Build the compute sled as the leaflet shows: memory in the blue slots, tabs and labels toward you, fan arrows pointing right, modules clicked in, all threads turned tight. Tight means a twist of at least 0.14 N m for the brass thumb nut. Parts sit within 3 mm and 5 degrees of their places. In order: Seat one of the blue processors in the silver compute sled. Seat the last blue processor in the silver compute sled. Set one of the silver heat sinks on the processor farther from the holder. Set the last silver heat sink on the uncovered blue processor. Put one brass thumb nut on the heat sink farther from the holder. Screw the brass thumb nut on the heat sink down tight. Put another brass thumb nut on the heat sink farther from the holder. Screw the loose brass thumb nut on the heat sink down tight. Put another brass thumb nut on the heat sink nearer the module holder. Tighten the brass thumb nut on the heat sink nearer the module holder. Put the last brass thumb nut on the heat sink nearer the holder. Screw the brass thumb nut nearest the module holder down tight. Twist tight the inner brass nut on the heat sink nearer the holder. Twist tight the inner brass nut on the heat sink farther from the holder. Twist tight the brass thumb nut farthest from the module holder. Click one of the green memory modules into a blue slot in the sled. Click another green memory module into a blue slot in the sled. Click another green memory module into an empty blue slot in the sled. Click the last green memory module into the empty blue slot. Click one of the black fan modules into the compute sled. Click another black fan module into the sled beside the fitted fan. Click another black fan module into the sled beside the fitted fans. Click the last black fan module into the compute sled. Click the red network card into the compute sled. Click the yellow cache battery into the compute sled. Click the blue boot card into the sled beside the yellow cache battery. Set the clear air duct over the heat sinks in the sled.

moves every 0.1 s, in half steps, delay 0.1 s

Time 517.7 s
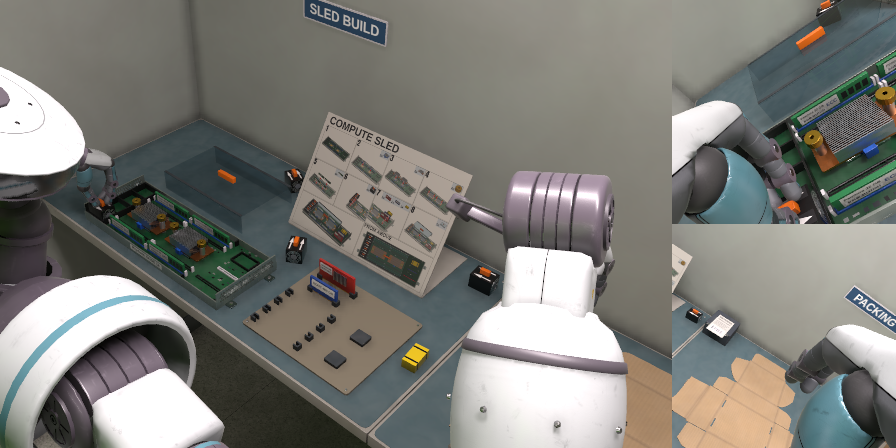C537 R565651402500600499567501574119t521486652i530630654m506630655e527677307 L359767625501600499435500424007t520456653i534429655m509428654e267667533

L497500501i500499500m500499500
L497496501t500501500i500499500m500499500
L500490500t500503500i500497500m500497500e493504496
L501482498t500507500i500493500m500493500e492506493
L500470500t501507500i500492500
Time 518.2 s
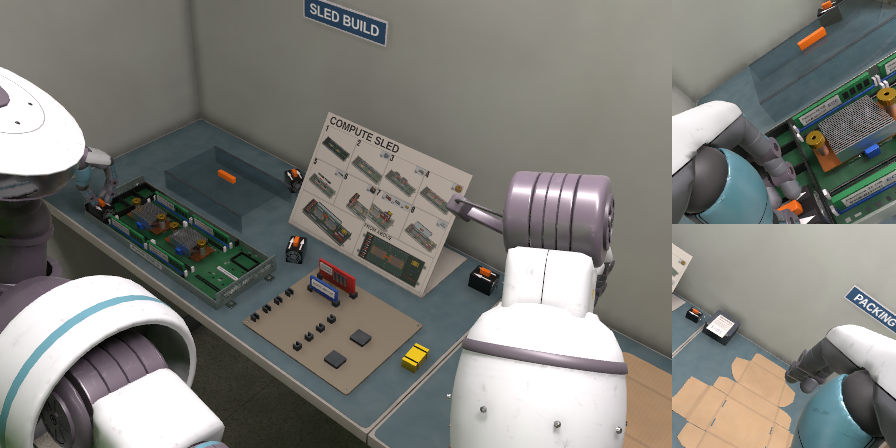C537 R565651402500600499567501574119t521486652i530630654m506630655e527677307 L359765625501600499435500424010t520458653i534427655m509426654e266667532

L500460500i500495500
L501466498t501502500i500498500
L500476500
L500490500
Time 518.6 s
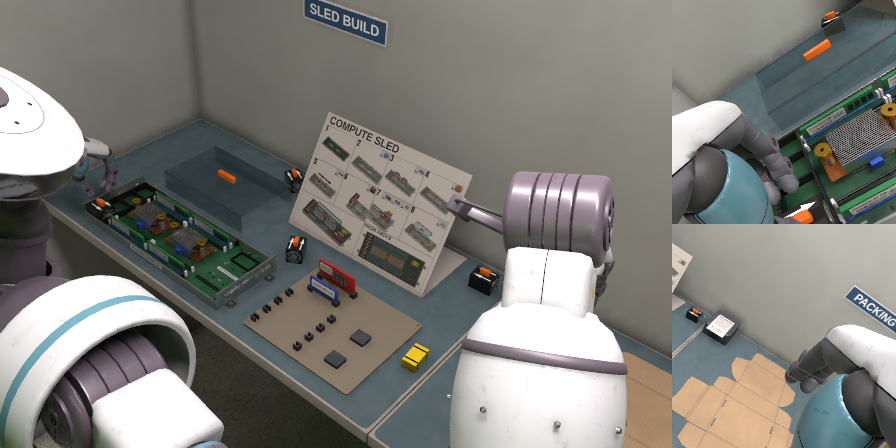C537 R565651402500600499567501574119t521486652i530630654m506630655e527677307 L359758625501600499435500424024t521464653i534420655m509420655e264668530

hold
hold
hold
L511500509498496499500t500503500i500497500m500496500
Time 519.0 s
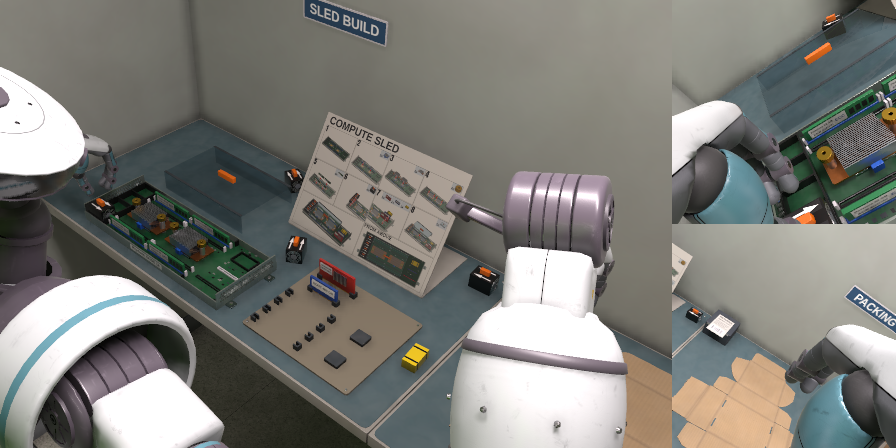C537 R565651402500600499567501574119t521486652i530630654m506630655e527677307 L359757625501600499435499424024t521464653i534420655m509420655e264667530

L525500517498492499500t500507500i500493500m500493500
L546502529496488500500t500510500i500490500m500490500
L562504541494484499500t500511500i500489500m500489500
L575504550494478499500t500511500i500489500m500489500
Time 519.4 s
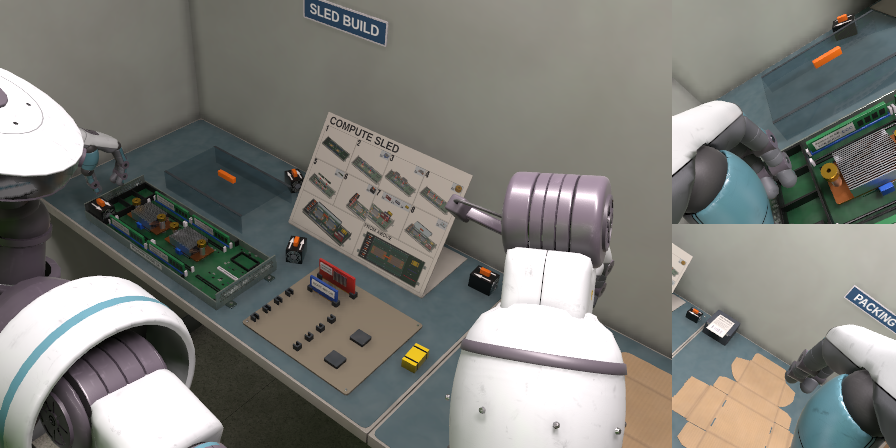C537 R565651402500600499567501574119t521486652i530630654m506630655e527677307 L366757629502600496440498420040t521472653i534412655m509412655e268667535

L582502554494476499500t500511500i500489500m500489500
L585502554494476499500t500508500i500492500m500492500
L585502554494474499500e584496567
L586502552494474499500e587494562
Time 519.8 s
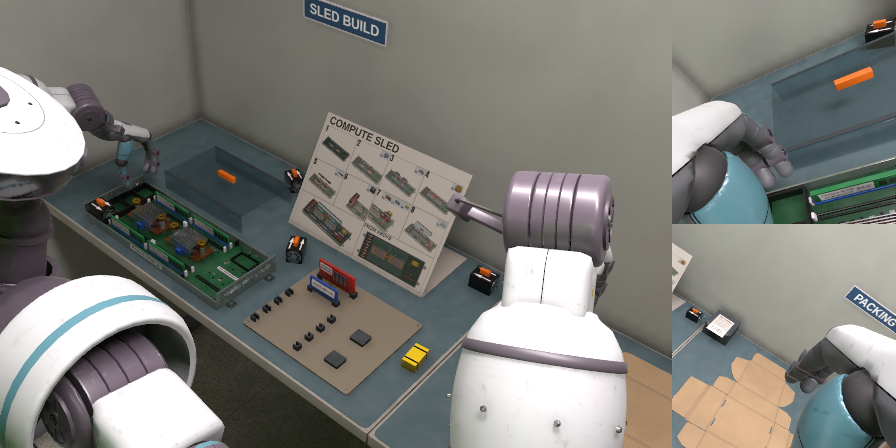C537 R565651402500600499567501574119t521486652i530630654m506630655e527677307 L386758642505599490458493410065t521484653i534399655m509399655e288667553

L588498551495476497500e589496558
L589504547493476496500e590500552
L590504545495474497500e592502549
L593498542496474495500e593500542
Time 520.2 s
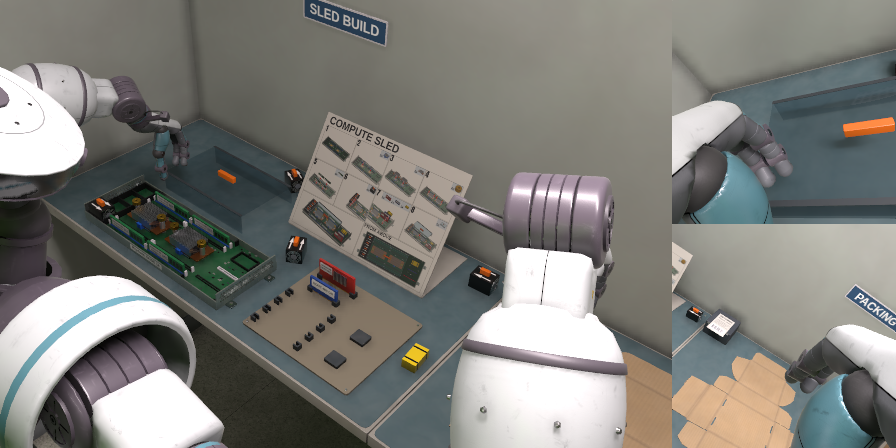C537 R565651402500600499567501574119t521486652i530630654m506630655e527677307 L403758651509599486473489404066t521485653i534399655m509398655e303667563

L593506535496474495500e595506539
L595500532496474495500e595504532
L596504526496474495500e597508528
L598502522497474494500e597508524
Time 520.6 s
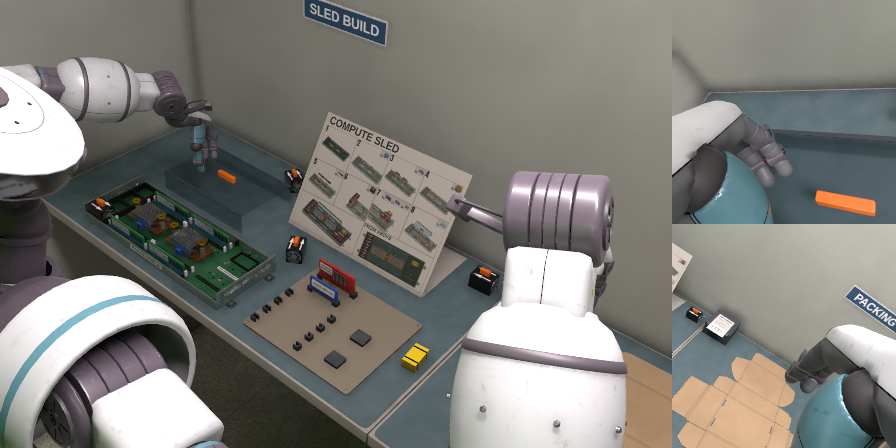C537 R565651402500600499567501574119t521486652i530630654m506630655e527677307 L424758659516597483492485402066t521485653i534399655m509398655e324668571

L597506517496474495500e597508519
L598502515497476494500e597508517
L600502511497476494500e598510510
L598502510497476494500e599512504
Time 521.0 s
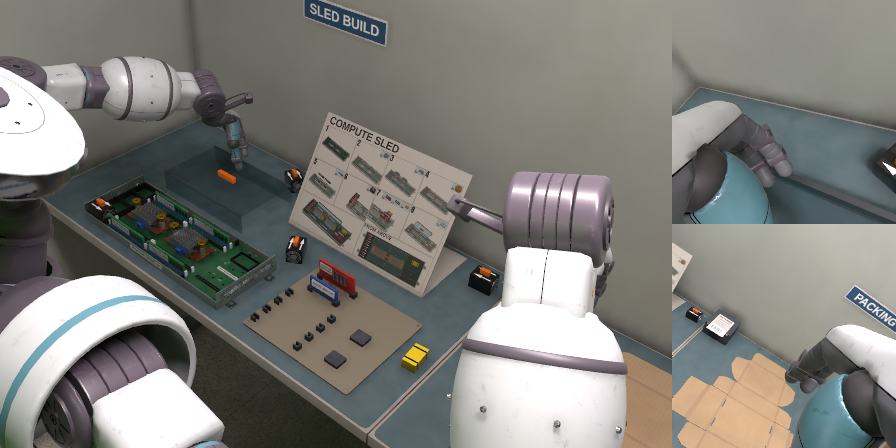C537 R565651402500600499567501574119t521486652i530630654m506630655e527677307 L446759662523596483510481402066t521485653i534399655m509398655e345669576

L599502509497476494500e602512499
L597510508498474492500
L595518507500476493500
L575532506500482496500
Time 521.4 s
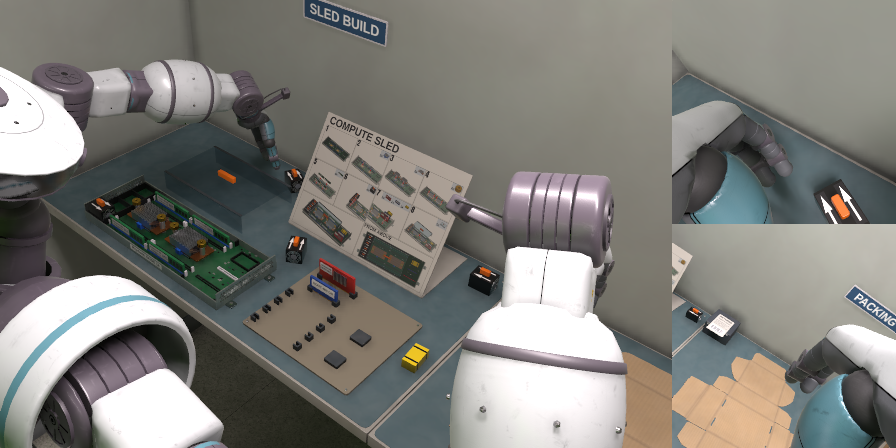C537 R565651402500600499567501574119t521486652i530630654m506630655e527677307 L467760665532594485527476407066t521485653i534399655m509398655e368673576

L551548504499486497500
L521548503
L504534500
L497516501
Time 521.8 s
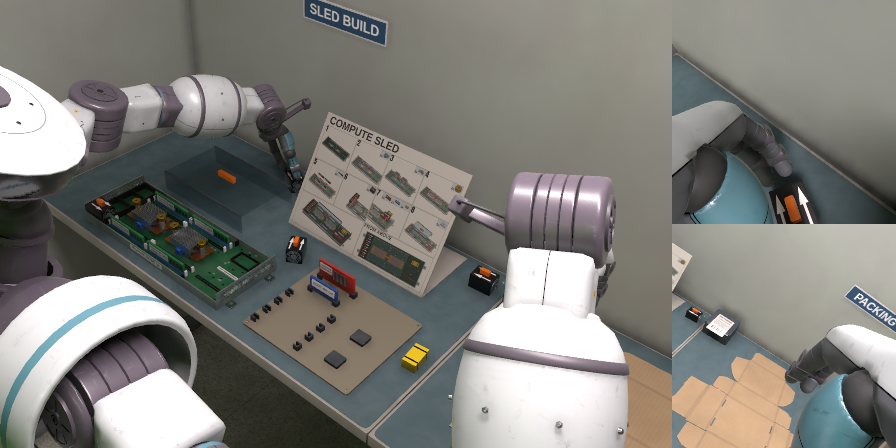C537 R565651402500600499567501574119t521486652i530630654m506630655e527677307 L477769666535593487534475409066t521485653i534399655m509398655e384681573

hold
hold
hold
L506504501
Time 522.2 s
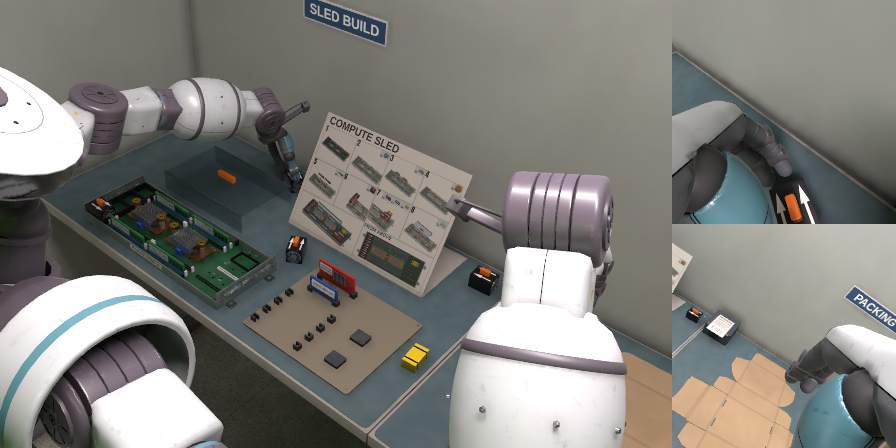C537 R565651402500600499567501574119t521486652i530630654m506630655e527677307 L477770665535593488534475409066t521485653i534399655m509398655e384681573

L508508502501502498500
L509514501
L506518501
L504518500e511504497
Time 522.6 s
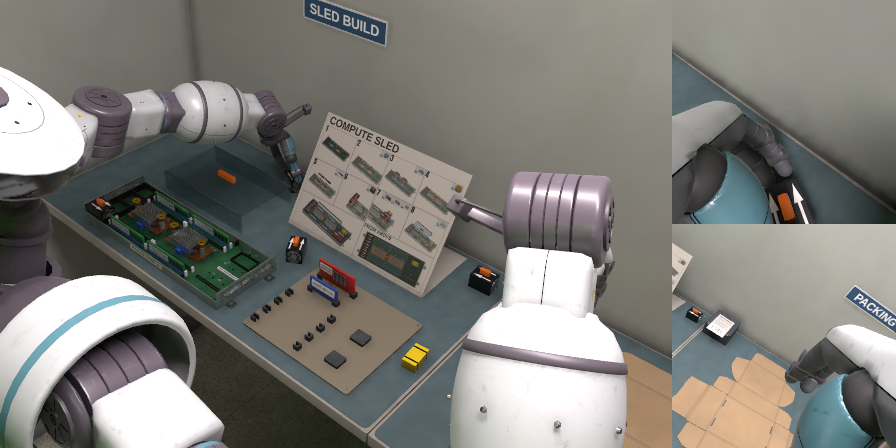C537 R565651402500600499567501574119t521486652i530630654m506630655e527677307 L478772666535593488533475409066t521485653i534399655m509398655e386683572

L500516500e505502499
L501510498
L500506500
L500504500
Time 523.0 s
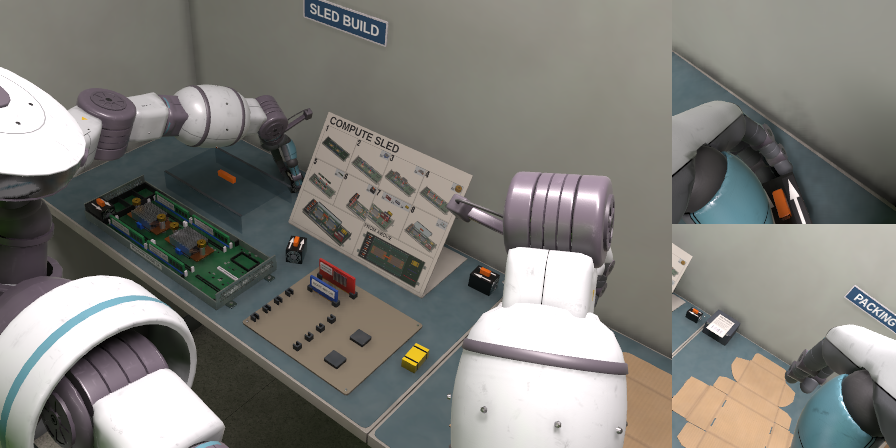C537 R565651402500600499567501574119t521486652i530630654m506630655e527677307 L479775666535593488533475409066t521485653i534399655m509398655e387684572

hold
hold
Lt500495500i500503500m500504500
Lt500494500i500505500m500505500
Lt500494500i500505500m500505500
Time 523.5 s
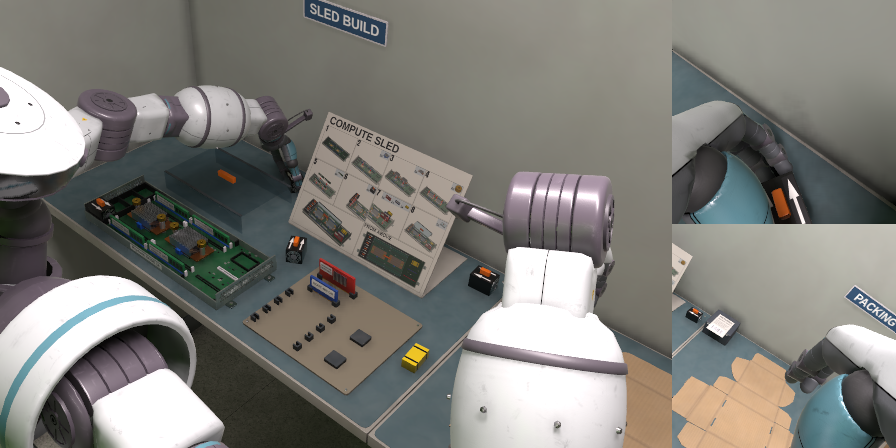C537 R565651402500600499567501574119t521486652i530630654m506630655e527677307 L479776666535593488533475409062t521483653i534400655m509400655e388684571

Lt500501500i500505500m500505500
Li500505500m500501500
Lt500501500i500505500
Li500502500m500499500
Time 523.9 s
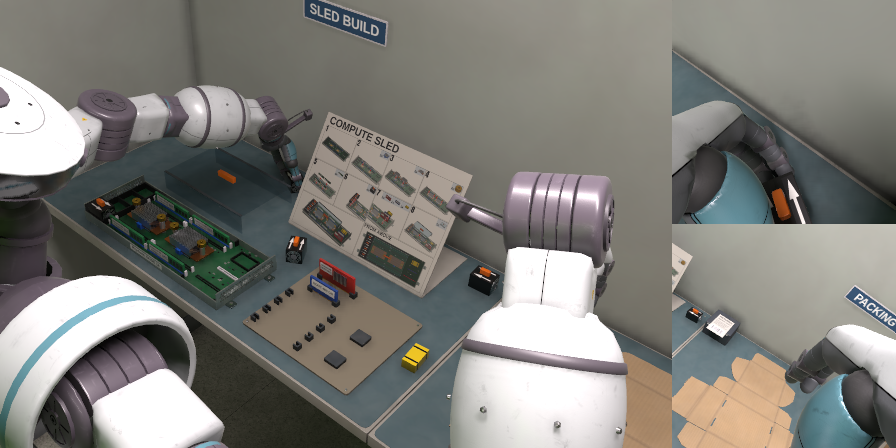C537 R565651402500600499567501574119t521486652i530630654m506630655e527677307 L479776666535593488533475409057t521483653i534406655m509404655e388684571

Lt501491499i500503499m500504499
Lt502483498i499507499m500509498
Lt502477496i499510498m499511497
Lt501479497
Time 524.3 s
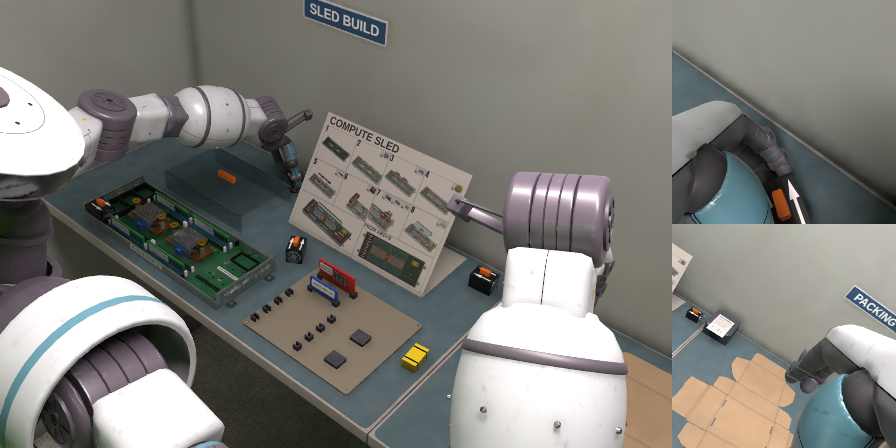C537 R565651402500600499567501574119t521486652i530630654m506630655e527677307 L479776666535593488533475409054t521480653i534407655m509405654e388684571

Lt501479497i499512498m499511498
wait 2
Lm500511497
L500498500
L500490500
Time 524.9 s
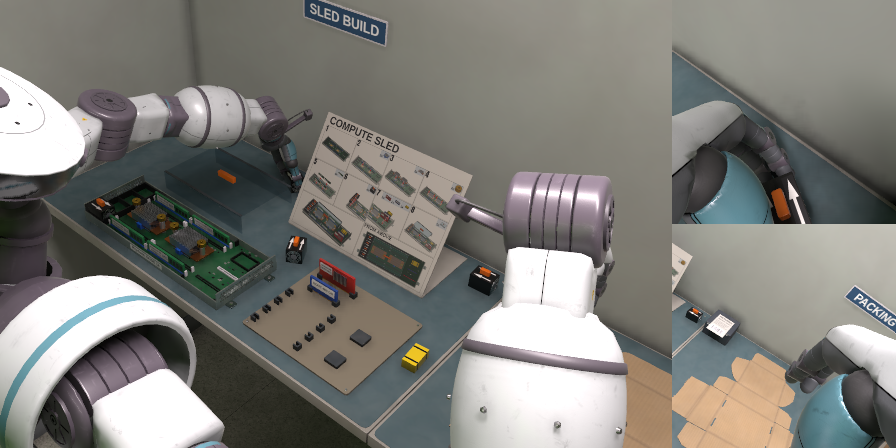C537 R565651402500600499567501574119t521486652i530630654m506630655e527677307 L479776666535593488533475409053t521480653i534407655m509406655e388684571

L500480500
L500468500
L500466500
L500474500
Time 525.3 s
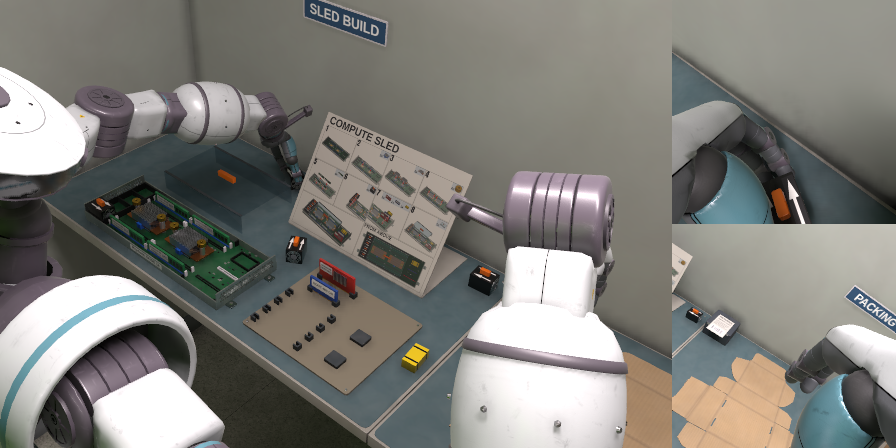C537 R565651402500600499567501574119t521486652i530630654m506630655e527677307 L479772666535593488533476409053t521480653i534407655m509406655e386682572

L498488499500500500500
hold
hold
hold
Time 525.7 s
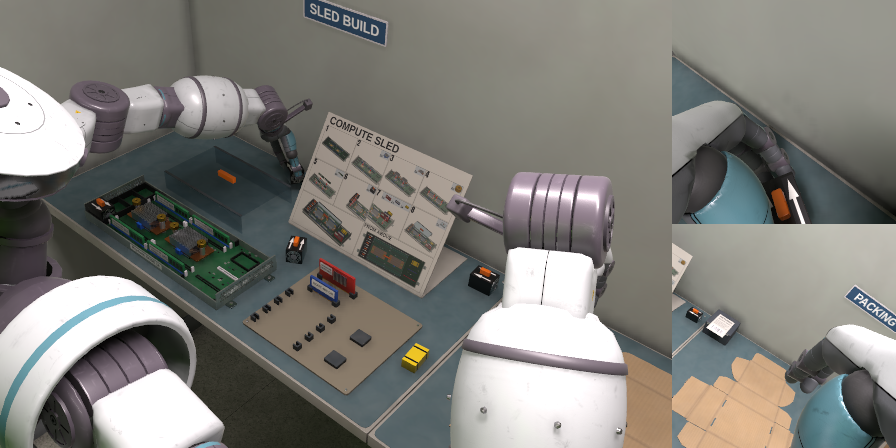C537 R565651402500600499567501574119t521486652i530630654m506630655e527677307 L479768666535593488533476409053t521480653i534407655m509406655e385680573

hold
L501498498
L500496500
L499486502
L495474501
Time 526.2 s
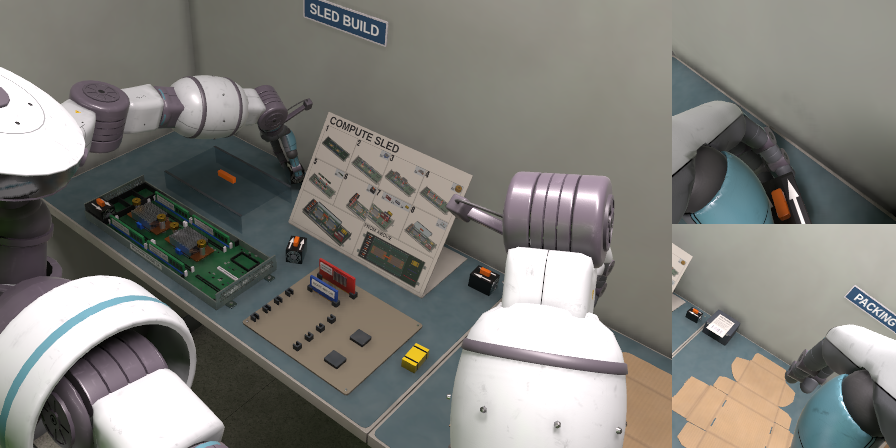C537 R565651402500600499567501574119t521486652i530630654m506630655e527677307 L479768666535593488533476409053t521480653i534407655m509406655e385680573

L479456500500504500500
L460446502500508500500e444462514
L433450508500512500500e420462514
L414460508498514499500e405472512
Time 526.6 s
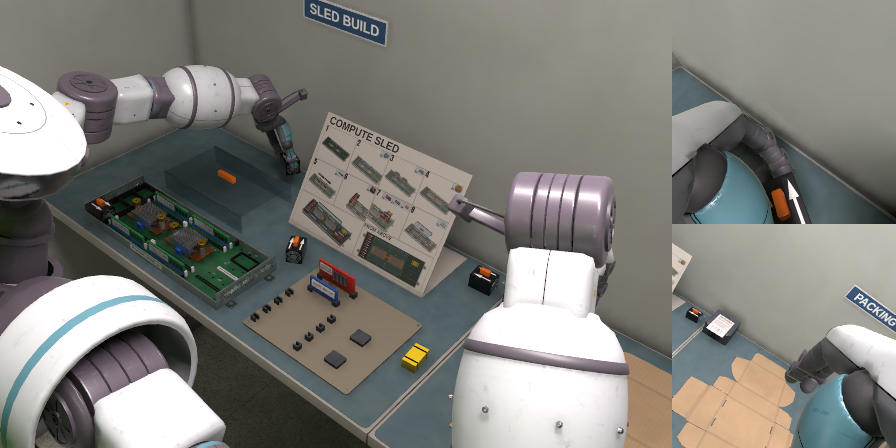C537 R565651402499600499567501574119t521486652i530630654m506630655e527677307 L474760666535593488530476408053t521480653i534407655m509406655e377675575

L401478507497516501500e398484508
L402482510500518500500e401488503
L400492509500518500500e407494497
L402492510498518499500e413496494
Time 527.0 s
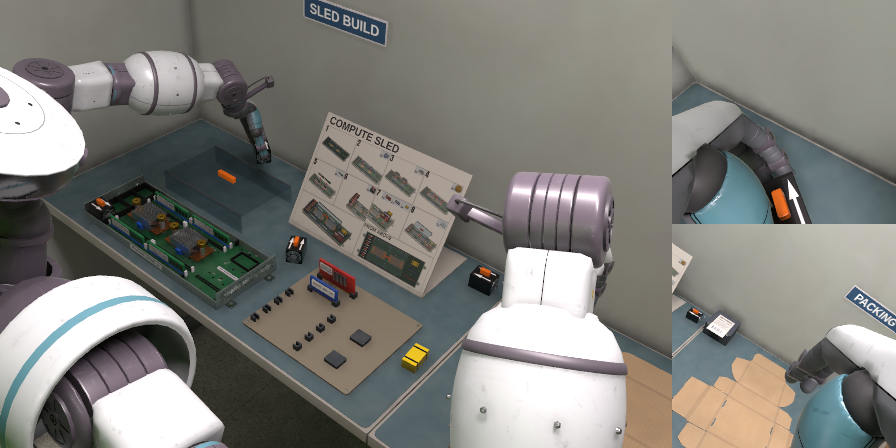C537 R565651402499600499567501574119t521486652i530630654m506630655e527677307 L455754668533593484519477405053t521480653i534407655m509406655e357670576

L400496509498518499500e419500492
L400502509498518499500e421504489
L401500512500516500500e426502487
L400502509499516502500e432502486
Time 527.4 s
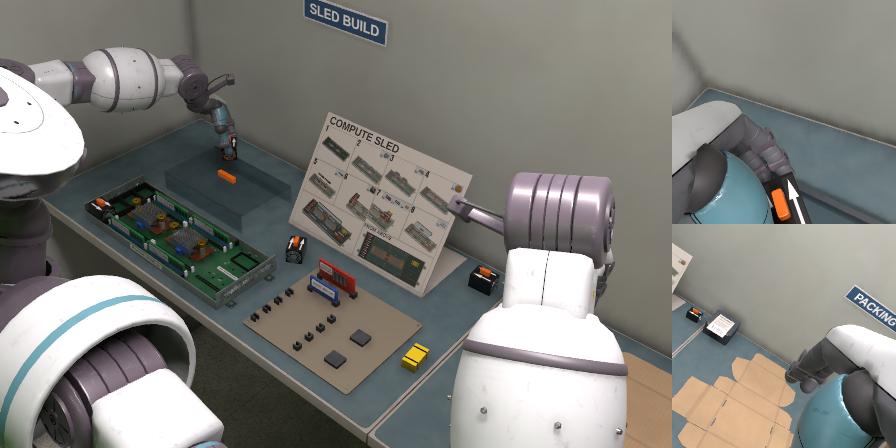C537 R565651402499600499567501574119t521486652i530630654m506630655e527677307 L433752669531593479506476403053t521480653i534407655m509406655e338670574

L401502507500518500500e435504485
L402504510498518499500e441506482
L402510510498516499500e449508484
L404520509500516500500
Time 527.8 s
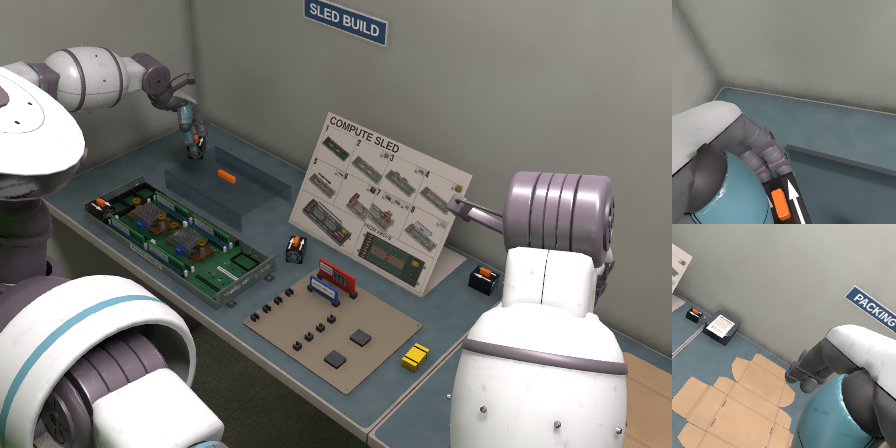C537 R565651402500600499567501574119t521486652i530630654m506630655e527677307 L411753671527593475493476403053t521480653i534407655m509406655e324671571

L409534510500516500500
L419544509500514500500
L443558506500510500500
L468564503
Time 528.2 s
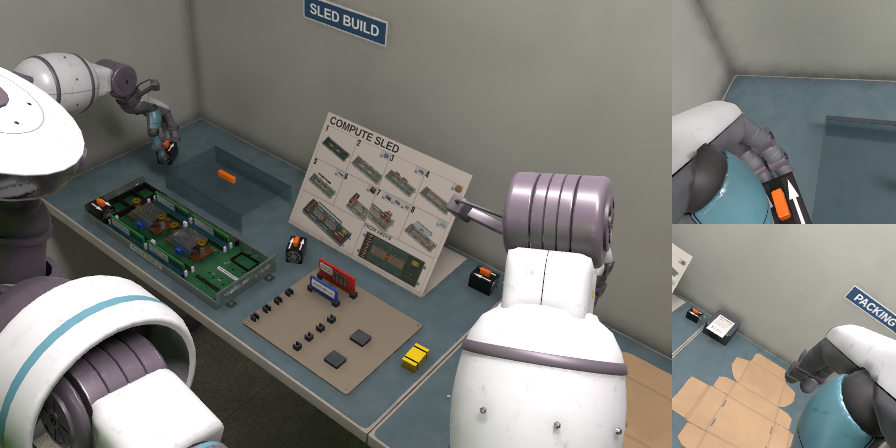C537 R565651402500600499567501574119t521486652i530630654m506630655e527677307 L391760673524593472482476405053t521480653i534407655m509406655e316675568

L488554500
L497534501
L503516499
hold
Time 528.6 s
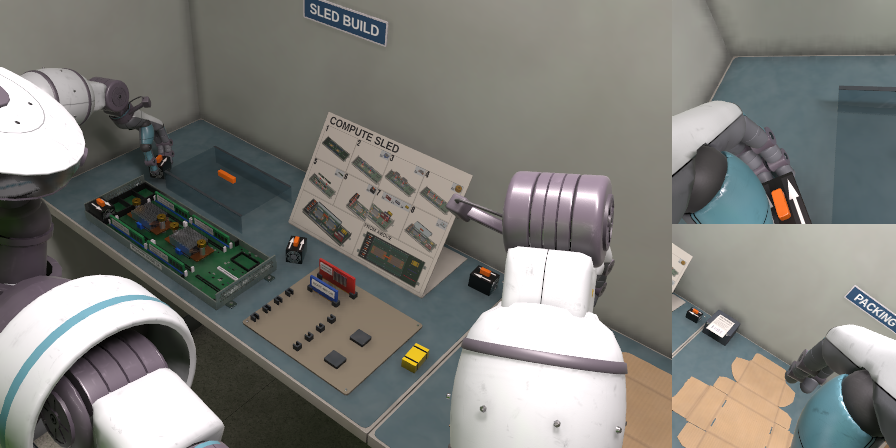C537 R565651402500600499567501574119t521486652i530630654m506630655e527677307 L387771674524593472480476405053t521480653i534407655m509406655e317680568

L498500499
hold
hold
hold
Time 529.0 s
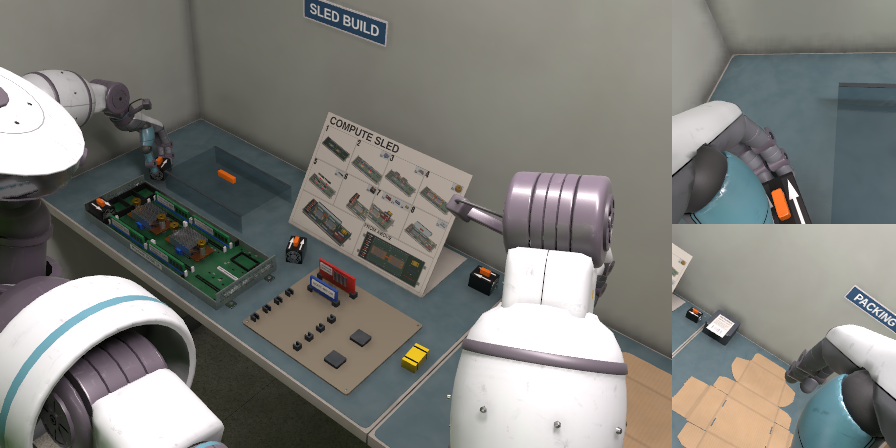C537 R565651402500600499567501574119t521486652i530630654m506630655e527677307 L387772673524593472480476405053t521480653i534407655m509406655e317680568

L500502500502502501500
L498504499503502502500
L497508498
L497508498e502496501
L498508499
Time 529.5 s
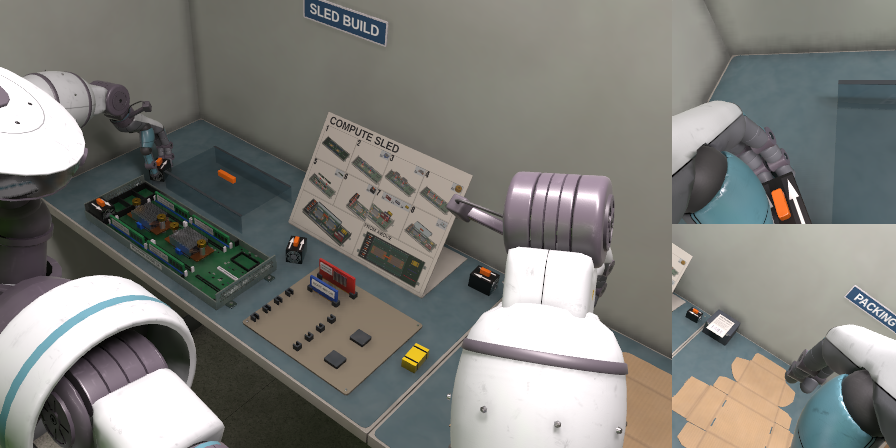C537 R565651402500600499567501574119t521486652i530630654m506630655e527677307 L386774673523594473480478405053t521480653i534407655m509406655e317680568

L502506501
L500508500
L500504500
L500502500
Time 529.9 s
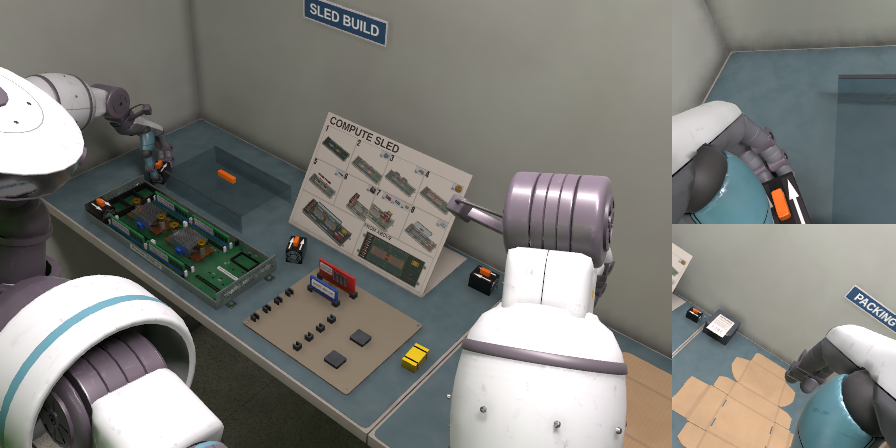C537 R565651402500600499567501574119t521486652i530630654m506630655e527677306 L387775673523594473480477405053t521480653i534407655m509406655e317680568

L500504500
hold
hold
L500504500t500483498i499509499m500509498
